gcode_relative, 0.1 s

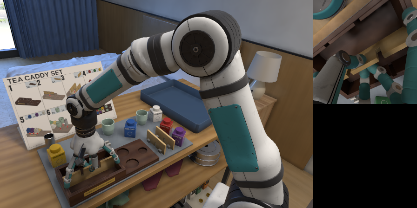R 551 63 67, -3 1 -100, 97 -25 -3, 3, tips 0 -10 145, 90 -29 144, 5 8 146, -6 8 146, -89 -29 145. Camera 89 378 651, 48 -72 -51, -80 -59 8

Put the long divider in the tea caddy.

G91 G1 X0.1 Y0.1 Z0.7 A0.0 B0.0 C0.0 S18.6
M100 (thumb) -1.5 -0.3 0.4
M100 (middle) 1.0 -0.1 0.0
M100 (ring) -1.0 0.0 0.0
